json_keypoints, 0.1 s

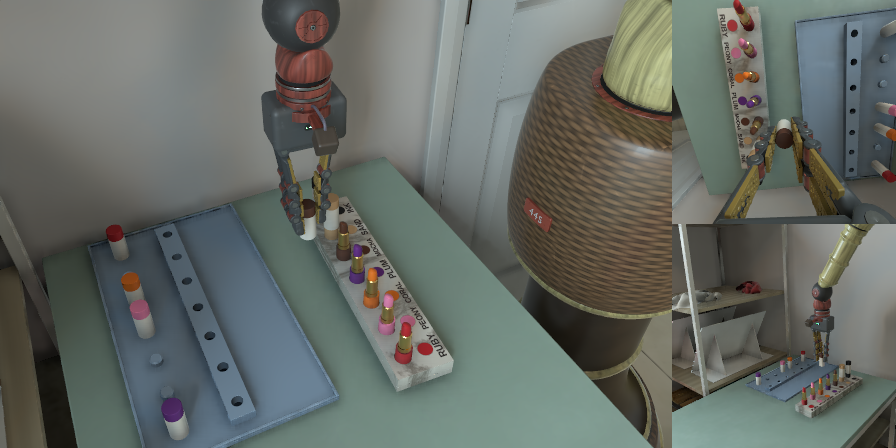R 569 -52 928, 1 0 -100, 100 -5 1, 21. Base. Camera 799 549 1480, -31 -68 -67, -91 42 0
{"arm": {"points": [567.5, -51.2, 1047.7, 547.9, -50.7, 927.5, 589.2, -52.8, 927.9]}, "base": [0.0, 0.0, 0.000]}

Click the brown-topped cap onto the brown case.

{"arm": {"points": [525.5, -59.3, 1050.5, 515.6, -59.5, 930.5, 535.6, -60.5, 930.5]}, "base": [0.1, 0.1, 0.000]}
